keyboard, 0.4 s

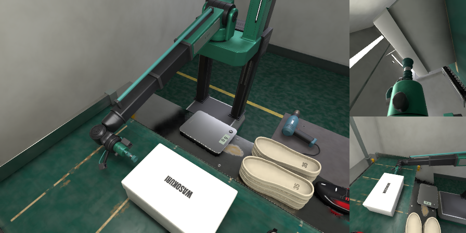R -141 666 439, 80 0 -60, 19 95 26, 40. Camera 1547, 0 71 70, 100 0 0

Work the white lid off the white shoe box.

> d17 s12 x40
